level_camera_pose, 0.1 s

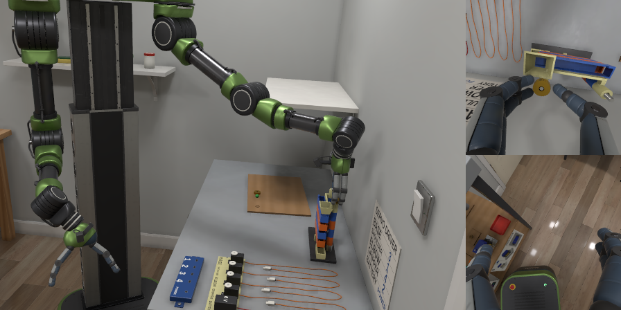R -380 747 1024, 21 87 -45, -90 0 -43, 126, tips 0 -88 137, 12 87 139, -12 87 139. L 358 553 1228, 0 100 -8, 8 8 99, 30, tips 0 24 145, 12 -23 146, -12 -23 146. Base. Camera 1556, 2 33 94, 100 -5 0
R405687506521587455410500457126t500500500i500500500m500500500 L589638557500600492508508599030t500500500i500500500m500500500 B500500500

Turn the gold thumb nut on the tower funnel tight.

Rm500500499 L589638557500600492507508599030t500501500
